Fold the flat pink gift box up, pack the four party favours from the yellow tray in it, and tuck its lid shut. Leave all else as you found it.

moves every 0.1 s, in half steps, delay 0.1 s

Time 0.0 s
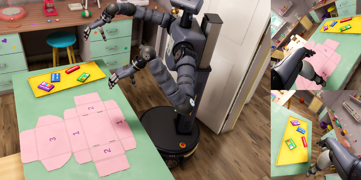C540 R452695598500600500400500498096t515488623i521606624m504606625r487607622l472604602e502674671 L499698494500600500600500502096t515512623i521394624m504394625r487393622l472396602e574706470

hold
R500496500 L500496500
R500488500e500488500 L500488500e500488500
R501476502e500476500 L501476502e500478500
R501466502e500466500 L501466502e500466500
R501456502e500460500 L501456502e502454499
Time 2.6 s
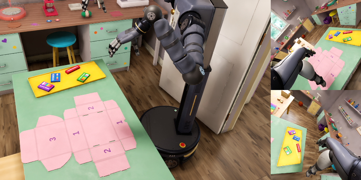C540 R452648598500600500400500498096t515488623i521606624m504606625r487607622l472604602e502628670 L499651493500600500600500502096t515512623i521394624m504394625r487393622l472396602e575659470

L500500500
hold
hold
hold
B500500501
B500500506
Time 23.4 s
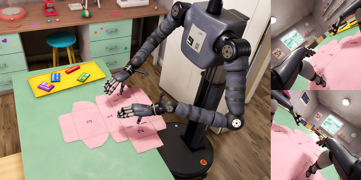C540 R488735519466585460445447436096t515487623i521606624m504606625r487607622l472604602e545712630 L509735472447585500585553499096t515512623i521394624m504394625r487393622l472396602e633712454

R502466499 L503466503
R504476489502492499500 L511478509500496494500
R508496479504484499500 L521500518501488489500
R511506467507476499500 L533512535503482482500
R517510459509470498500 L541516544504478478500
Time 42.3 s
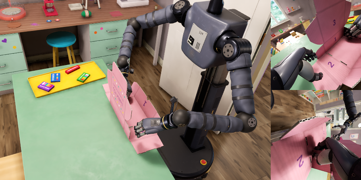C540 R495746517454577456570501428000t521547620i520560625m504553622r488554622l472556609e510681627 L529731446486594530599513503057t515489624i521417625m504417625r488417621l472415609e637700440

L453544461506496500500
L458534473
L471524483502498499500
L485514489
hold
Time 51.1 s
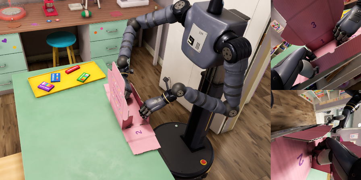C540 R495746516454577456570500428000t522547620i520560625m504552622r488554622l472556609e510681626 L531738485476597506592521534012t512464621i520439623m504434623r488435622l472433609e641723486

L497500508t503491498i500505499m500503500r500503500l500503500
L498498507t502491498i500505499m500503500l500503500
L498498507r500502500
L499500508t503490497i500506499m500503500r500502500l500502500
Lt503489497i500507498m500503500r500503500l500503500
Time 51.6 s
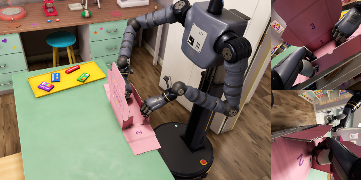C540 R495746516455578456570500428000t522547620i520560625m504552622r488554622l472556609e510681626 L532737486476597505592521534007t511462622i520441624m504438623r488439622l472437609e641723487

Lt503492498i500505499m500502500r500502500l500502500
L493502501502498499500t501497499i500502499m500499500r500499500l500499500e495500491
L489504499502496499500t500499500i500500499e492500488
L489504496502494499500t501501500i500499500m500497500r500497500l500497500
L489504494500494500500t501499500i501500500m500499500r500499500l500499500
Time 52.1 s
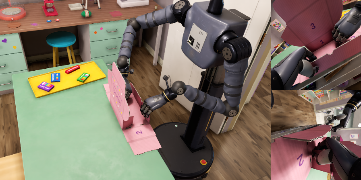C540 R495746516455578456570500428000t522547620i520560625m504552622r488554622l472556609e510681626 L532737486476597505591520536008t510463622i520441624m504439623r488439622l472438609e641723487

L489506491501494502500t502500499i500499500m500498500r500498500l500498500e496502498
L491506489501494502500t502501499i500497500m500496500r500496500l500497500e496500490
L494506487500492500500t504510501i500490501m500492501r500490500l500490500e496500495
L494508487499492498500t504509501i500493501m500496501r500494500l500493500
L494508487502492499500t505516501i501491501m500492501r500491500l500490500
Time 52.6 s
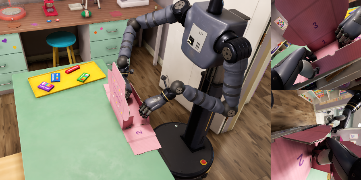C540 R495746516455577456570500428000t522547620i520560625m504552622r488554622l472556609e510681626 L530738485475597504588521542022t512470623i520434625m504433624r488432622l472430609e639724486

L494506484500494500500t504512501i501496501m500496501r500496500l500496500
L494506481500494500500t504515501i501492501m500492501r500493500l500493500e499498493
L496506480500492500500i500495500m500496500r500496500l500496500e498498486
L497506479500492500500t501510500i500493500m500493500r500494500l500494500
L499504474500494500500t499505500r500495500
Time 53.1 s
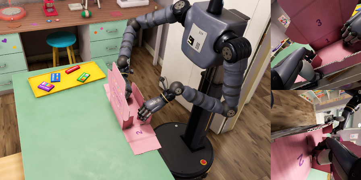C540 R495746516455577456570500428000t522547620i520560625m504552622r488554622l472556609e510681626 L530738481475597502585521548051t518491624i521424626m504424625r488423622l472421609e638724486

L504504468502494499500t498505499i500494500m500494500r500494500l501495500
L507504465502492499500t498504499i500494500m500494500r500494500l501494500
L506504476500492500500i500495499m500495500r500495500l501497500
L503506492500494500500t498504500i500493500m500493500r500493500l500494499
L508508493497500503500t498508500i500487500m500487500r500487500l499489496
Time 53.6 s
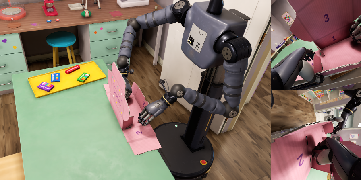C540 R495746516455578456570500428000t522547620i520560625m504552622r488554622l472556609e510681626 L532739475475597501582521553068t516498623i521416625m504415625r488415622l473414609e640723485

L517510485494506505500t499514499i500480499m500480500r500482500l499483493
L530514471491512511500t500511499m500483500
L541520462489518515500r500491500
L550526456487520519500r500496500
L554528453486518520500
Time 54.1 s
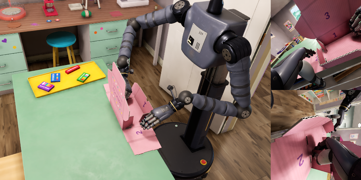C540 R495746516455578456570500428000t522547620i520560625m504552622r488554622l472556609e510681626 L539742469466594496584532543096t515512622i521395624m504394625r488395622l472396602e653719480

L555528454486518523500
L552526457486516523500
L532520472492510515500
L508508488
L496502495
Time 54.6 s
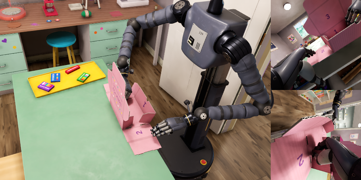C540 R495746516455577456570500428000t522547620i520560625m504552622r488554622l472556609e510681626 L551747460450586492582551528096t515512623i521394624m504394625r488393622l472396602e674706475

hold
hold
L511510485497504505500
L535522467490510516500
L550528456487514522500
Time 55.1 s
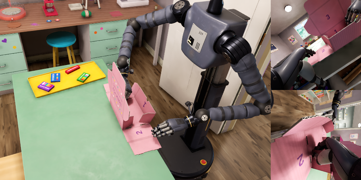C540 R495746516455578456570500428000t522547620i520560625m504552622r488554622l472556609e510681626 L553748458447584491580554525096t515512623i521394624m504394625r488393622l472396602e675705475

L552528457489516523500
L542524463490512519500
L527518473493508514500
L512510484495504507500
hold
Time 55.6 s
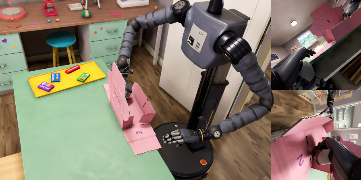C540 R495746516455578456570500428000t522547620i520560625m504552622r488554622l472556609e510681626 L564753449432573490572569511096t515512623i521394624m504394625r488393622l472396602e681701478

L498504494500500500500
L497502497
hold
hold
hold
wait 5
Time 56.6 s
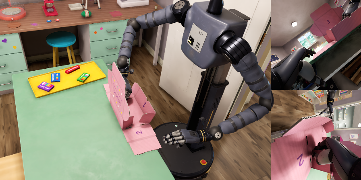C540 R495746516455578456570500428000t522547620i520560625m504552622r488554622l472556609e510681626 L565753449432572490571569511096t515512623i521394624m504394625r488393622l472396602e681701478

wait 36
L497506497
L496518498500500503500
L496536498500500506500
L499556498499500508500
L497568500499498511500
L486562499498498510500
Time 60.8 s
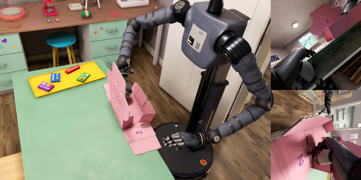C540 R495746516455578456570500428000t522547620i520560625m504552622r488554622l472556609e510681626 L564759449429569490568572510096t515512623i521394624m504394625r488393622l472396602e677705481

L475544496498500507500
L463524488500500503500
L457508484
L464488489
L478472493502500499500
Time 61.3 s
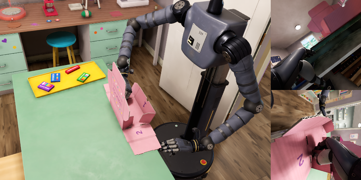C540 R495746516455578456570500428000t522547620i520560625m504552622r488554622l472556609e510681626 L557769448424564488564577510096t515512623i521394624m504394625r488393622l472396602e667713483

L486456496505502496500
L489446496508506493500
L487440498508506491500r500497499
L484438500508506491500
L484436512511502488500m499499500
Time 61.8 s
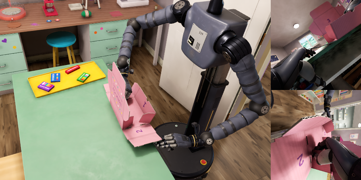C540 R495746516455577456570500428000t522547620i520560625m504552622r488554622l472556609e510681626 L554756447427568493567573511096t515512623i521394624m504394625r488394622l472396602e671708475

L480432523511498485500
L478434533511496482500
L473436539510492481500
L470442548510486481500i500499500e488502489
L465450554505480482500e473528515
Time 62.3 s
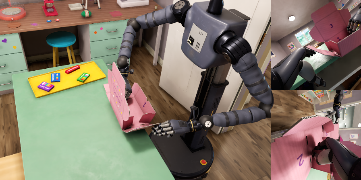C540 R495746516455578456570500428000t522547620i520560625m504552622r488554622l472556609e510681626 L550739455437578498576562519096t515512623i521395624m503393625r488393622l472396602e675700465

L462460560502474485500i500499500m501500500e457560557
L461468561499472487500
L462480560496476490500i503498500
L460496554494482490500t500498501i505501501m500503500r500503500l500501501
R507538502 L459506541491484489500i506502501
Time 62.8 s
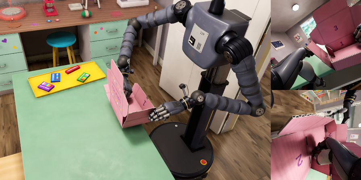C540 R495745516454577456570501428000t523546621i520558625m504550621r488554622l472556609e510681626 L544727468447584488575553539096t515512623i515394624m503393625r488393622l472396602e666713481

L468506528491484492500i506502501
L476510521491484492500e461520558
L473512521489486494500t500497501i508503502m501503500r500502500l500502501e464516534
L467514521489494496500i509504502e476510505
R507544502 L466518519489506499500t500495501i507507502m500503500r500504500l500502501e487506482
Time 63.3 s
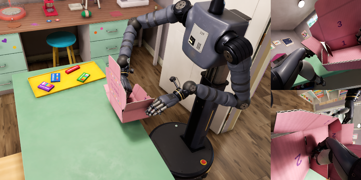C540 R495745516455577455570500429000t524545621i520557624m504549620r488554622l472556609e510681626 L540725474450583475567556549096t515510624i517395624m504396625r488396622l472398603e657719499

L469520516489516499500t500495501i504503501m500499500r500504500l500502501
L468524515487520498500t500486502i502506502m500502500r500505500l500503502
L467526513487526498500t500477502i503511503m500506501l500503502
L466526516489532496500t500477501i504514503m500507500
L469522514492532494500t501478499i504515502m500507500r499502500l501502501
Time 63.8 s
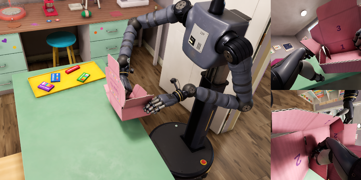C540 R495744516455577455570500429000t524545621i520556624m504549620r488554622l472556609e510681626 L536724476439576477565565539079t515495626i516401626m504401626r488403622l472402605e659718492

L477520510493528492500t501482497i503512500m500507499r499503500l500502501
L480518507493524492500t501485496i503512499m500510500r500506500l500504502
L477514507492524494500t503481494i502514498m500516499r500509500l500507503
L475514508493524492500t503491497i502509498m500509499r500506500
L475516511496524490500t502507500i502500499m500498500r500501500l500501500
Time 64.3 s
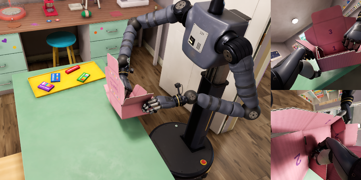C540 R495744516455577455570500429000t525545621i520556624m504549620r488554622l472556609e510681627 L533725478435575490572566521047t513478625i517416627m504415625r488409622l472407608e660714473

L477518513499526487500t502518500i503493499m500490500r500497500l500498499
L476518515499528487500t501519501i504491500m501490501l500497499
L476518515498526483500t501517499i507491500r500498500
L479518516498524480500t500506500i509493501
L480520520498526480500t500501500i511495501m502499500
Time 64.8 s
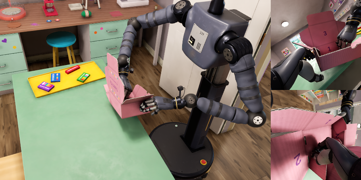C540 R495744516455577455570500429000t525545621i520555623m504549620r488554622l472556609e510681627 L532726478438578501578562506072t515497625i512410624m502410625r487409622l472408608e656706454

L481522524500526479500i512500501
L480524528497526476500t500493500i510505501m502503500
L480526531496526474500t501486500i510511502m502506500
L480530538498526473500t501478499i510515502m502508500
L480534541498528470500t500504500i510504503m501502501
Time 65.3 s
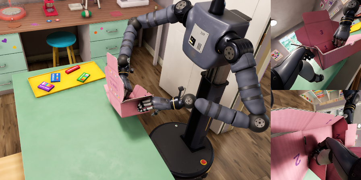C540 R495744516454577456570501429000t525544621i520554623m504549620r488554622l472556609e510681627 L531725477447585506584553495071t515493625i511406623m501407625r487409622l472407608e648696439

R507548505 L479540545495528467500i511504503
R486508505499500498500 L484504506499500498500t499508500i512510503m501506500r500506500l500505501 B500500500
Li513512503
Li510511501m502505500
Lt500499500
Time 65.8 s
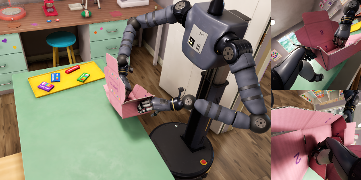C540 R494744517455577455570500429000t526547620i521557624m504549620r488554622l472556609e510680628 L529724475447585507584553494062t515492625i518417626m502413625r487413622l472412609e648694436

R502512490 Li507498500m501501500
R502512490 L497512500i506494500
Li504492500m501501500
L495506507500502497500t500501500i504491500m501500500r500499500
L498512501t500509500i504480500m501491500r500491500l501495499
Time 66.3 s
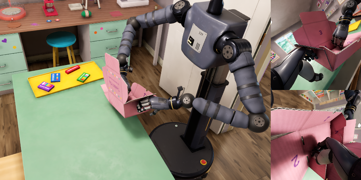C540 R493743517454577456570501429000t526547620i521557624m504549620r488554622l472556609e510680627 L529724476450586507586551492057t515491625i523424625m503415625r487414622l472412609e646692435

L505518493502500499500i505476500
R502516496500500497500 L509526486501498502500i505474499
R505518496 L511532479503498503500i504476497l500497499
R503522495 L514536474504496505500i503481496
R505524493503500497500 L516534470502496506500i502488496
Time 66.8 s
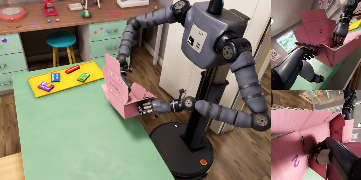C540 R493744517454577456570500428000t526547620i521557624m504549620r488554622l472556609e510680627 L532728473449585507585552494080t515500625i525404626m504406625r487406622l473407608e651692437

R505524493503502497500 L520534469502494506500i500495498
R505524493 L521534466502492506500i499501500
R505526493 L521536466504490510500i498504501
R505526493502500496500 L521536463502488514500i497506501
R505528496 L522536462501486513500i497506501
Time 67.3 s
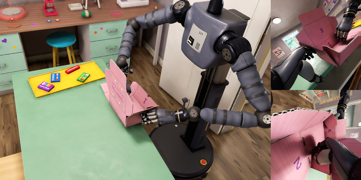C540 R494746516454578457569500428000t526548620i521558625m504550620r488554622l472556609e510681626 L537736466442581506582558502084t515500625i525396624m504406625r487406622l473405607e661696446

R505528496503500497500 L524536460502486511500i497506501
L526538456501490510500i498505501
L526538453497492508500i499504501
L526538451495496507500
L527538452497496505500
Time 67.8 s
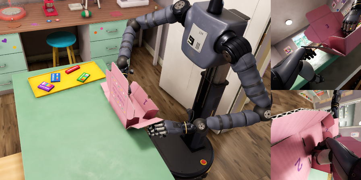C540 R494746515454578458568501427000t525548620i521559625m504551621r488554622l472556609e510682625 L544745455433574500574566509080t515500625i521405625m504406625r487406622l473405607e669704463

L523530459498498504500
L516524470498498504500
L507514481
L501508492
L498504494
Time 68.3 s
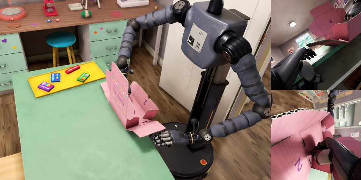C540 R494746515454578458568501427000t525548620i521559625m504551621r488554622l472556609e510682625 L550751446430571497571570509079t515500625i521406625m504406625r487406622l473405607e671705468

hold
Lt500503500i500498500m500497500r500497500l500497499
L506502498t500511499i500489499m500488500r500491500l500492496
L519500494t500511499m500488500r500488500
L536498490l499493496
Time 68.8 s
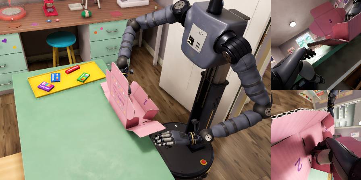C540 R494746515454578458568500427000t525548620i521559625m504551621r488554622l472556609e510682625 L552751446430571497571570509094t515507624i521398625m504399626r487400622l473400605e671705468

L548496488
L546486489500498500500
L536472490500496500500
L515452490502490499500
L495432491503484497500
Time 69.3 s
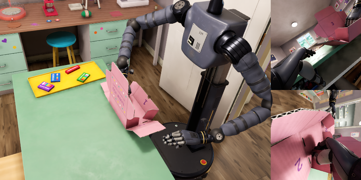C540 R494746515454578458568501427000t525548620i521559625m504551621r488554622l472556609e510682625 L563746444430571495571570511096t515512623i521395624m504394625r487393622l472399604e680698470

L475426498502486499500
L461430507502490499500
L444442518
L429452528502500496500
L421456535500504494500
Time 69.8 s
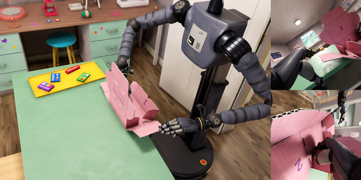C540 R494746515454578458568501427000t525548620i521559625m504551621r488554622l472556609e510682625 L554727446432572490570569519096t515512623i521395624m504394625r487393622l472399604e682696468

L423458536
L425468536502502499500
L427480538502502499500e430532471
L425488539t502496502
R506528498 L425494536
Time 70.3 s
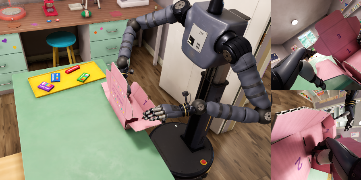C540 R494746515454578458568501426000t525548620i521559625m504551621r488554622l472556609e510682625 L535718457434575491573566517096t513518621i521395624m504394625r487393622l472399604e666702456

L429498525t503491504
L437500510t504488504
L444504496501500502500t508487505
R507528502 L447504488t510487505
L453504486505500496500t511488505
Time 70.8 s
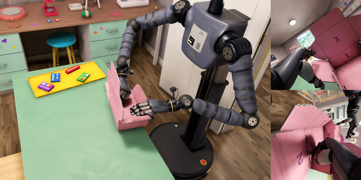C540 R493746515454578458567501426000t526548620i520560625m504550620r488554622l472556609e510682624 L521717460435575491574566517096t509516621i521395624m504394625r487393622l472399604e649709454

R510530502 L458504486505500490500t512488505
R510530502 L465502488505498490500t513488505
L473504494505498490500t514488504
L488504505503498497500t515488504
L505504514502498506500t515488504
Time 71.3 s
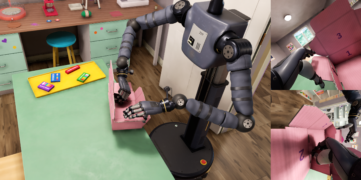C540 R493746514454578458567500426000t526548620i520560625m504550620r488554622l472556609e510682624 L515717457442581493579558517096t511513622i521395624m504394625r487393622l472398604e639706446

L525504523501498513500t514489504
L542504524499498514500t511493502
L556506509499498514500t507498501
L568512486t498504499
L573520465500500503500t491509498
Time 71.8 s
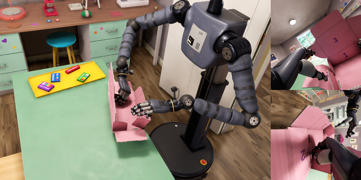C540 R493746515454578458567500426000t525549619i520560625m504551621r488554622l472556609e510682624 L525717461434575492573566517093t526503626i521395624m504394625r487393622l472398604e651708454

L575522455t491508498
L577526454t494506498
L575528455500498503500t497503499
L572538458498496504500
L570548462500496506500
